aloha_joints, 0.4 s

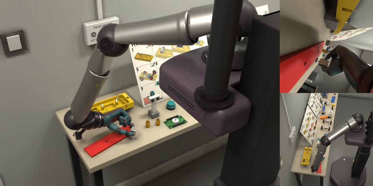R joints -39 108 10 47 133 -92 -85, 358 139 42, -64 -61 -46, 69 -72 0, 8, tips 15 30 124, 15 63 125, 7 43 66, -9 40 59, -21 40 54. Torso joints 934. Base. Camera -474 589 884, 71 -41 -57, -51 -86 -1
[-0.688, 1.876, 0.172, 0.824, 2.313, -1.607, -1.486, 0.09, 0.015, 0.030, 0.124, 0.015, 0.063, 0.125, 0.007, 0.043, 0.066, -0.009, 0.040, 0.059, -0.021, 0.040, 0.054, 0.934, 0.000, 0.000, 0.000]

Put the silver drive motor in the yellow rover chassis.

[-0.667, 1.769, 0.177, 0.960, 2.313, -1.570, -1.430, 0.00, 0.016, 0.047, 0.118, 0.017, 0.046, 0.119, 0.007, 0.044, 0.064, -0.010, 0.041, 0.057, -0.021, 0.041, 0.051, 0.935, 0.000, 0.000, 0.000]
